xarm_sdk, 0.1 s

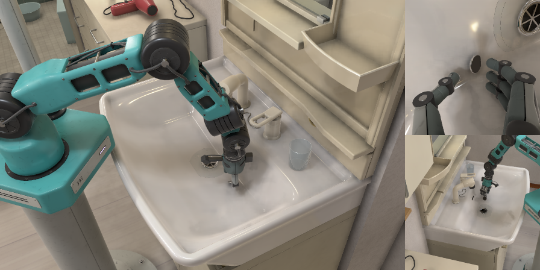R 478 245 702, -8 19 -98, -38 90 21, 36, tips 0 -26 122, 19 25 123, 0 25 123, -19 25 123. Camera 696 -507 1590, -28 69 -67, 94 32 -6
arm.set_servo_cartesian([478.2, 245.1, 702.0, 168.0, 0.3, -157.1])
arm.set_gripper_position(287)
arm.move_thumb(0.0, -25.5, 121.8)
arm.move_index(19.3, 25.3, 123.2)
arm.move_middle(0.0, 25.1, 123.1)
arm.move_ring(-19.3, 24.7, 123.3)

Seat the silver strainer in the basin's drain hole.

arm.set_servo_cartesian([478.3, 245.1, 702.0, 167.9, 0.4, -157.1])
arm.set_gripper_position(253)
arm.move_thumb(0.0, -22.5, 121.8)
arm.move_index(19.3, 23.5, 123.4)
arm.move_middle(0.0, 23.2, 123.3)
arm.move_ring(-19.3, 22.8, 123.5)
